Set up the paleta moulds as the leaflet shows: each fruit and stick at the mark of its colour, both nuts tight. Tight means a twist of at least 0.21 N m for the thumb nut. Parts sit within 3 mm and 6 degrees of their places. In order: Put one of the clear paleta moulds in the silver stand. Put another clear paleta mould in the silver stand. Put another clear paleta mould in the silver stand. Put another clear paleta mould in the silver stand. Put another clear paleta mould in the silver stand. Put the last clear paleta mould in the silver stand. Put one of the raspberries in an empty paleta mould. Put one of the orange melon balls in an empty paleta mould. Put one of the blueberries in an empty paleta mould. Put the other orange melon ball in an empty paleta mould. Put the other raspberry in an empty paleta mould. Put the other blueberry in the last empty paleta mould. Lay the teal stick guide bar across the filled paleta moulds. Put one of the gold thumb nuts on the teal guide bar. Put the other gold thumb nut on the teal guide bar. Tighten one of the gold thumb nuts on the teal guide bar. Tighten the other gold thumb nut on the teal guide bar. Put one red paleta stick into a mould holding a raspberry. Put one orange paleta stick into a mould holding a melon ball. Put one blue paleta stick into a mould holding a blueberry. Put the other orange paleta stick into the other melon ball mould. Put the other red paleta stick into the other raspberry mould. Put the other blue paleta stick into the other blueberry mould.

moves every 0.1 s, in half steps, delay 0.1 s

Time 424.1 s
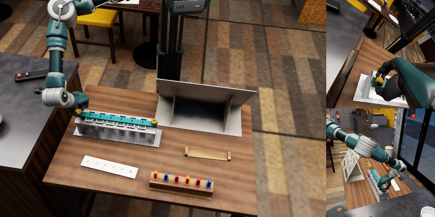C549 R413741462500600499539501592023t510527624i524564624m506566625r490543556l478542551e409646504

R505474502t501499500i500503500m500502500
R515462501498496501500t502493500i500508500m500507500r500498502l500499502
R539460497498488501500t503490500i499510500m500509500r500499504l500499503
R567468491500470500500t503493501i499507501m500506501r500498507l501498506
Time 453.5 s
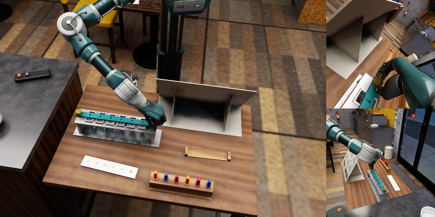C549 R497740450501600499600499494020t515529624i523564625m506564625r490543556l478542551e417659498

R503498503498494501500t500504499i500499500m500498499
R503498503498488501500t500499500i500501500m500501500
R503498503500464500500t500499500i500501500m500501500
R501500502500440500500t500499500i500502500m500502500e529510467
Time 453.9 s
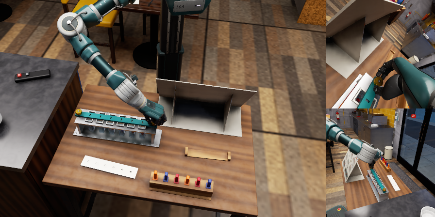C549 R497740450501600499600499505023t515527625i524565625m506565625r490543556l478542551e418660497

R503500501500414500500t500498500i500503500m500502500
R503498501501398502500t499497500m500503500
R503498503501388502500m500503500r500500501l500500501
R501498504500386500500r500500503l501498502
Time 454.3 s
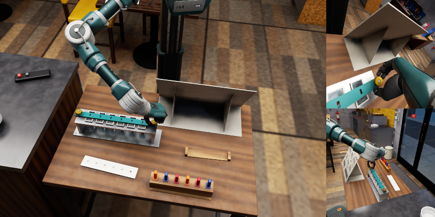C549 R497740450501600499581500558028t515524625i524568625m506568625r490543556l478542551e425662489

R499498504500384500500i500501500r500499503l501497503
R499498503499384503500t501500500m501501500r500498507l500499503
R501500502499386503500l500499506
R501500502499386503500i500501500l500501504
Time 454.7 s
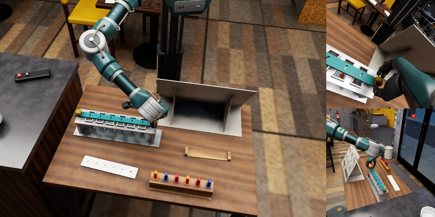C549 R497740450502600498505501600031t515523625i524569625m506570625r490540563l478539556e443664476

R501500502499384503500r500500502
R501498502499384503500r500500502l501500502
R501498502499386504500l500500501e536478475
R501498502499386503500l500499501
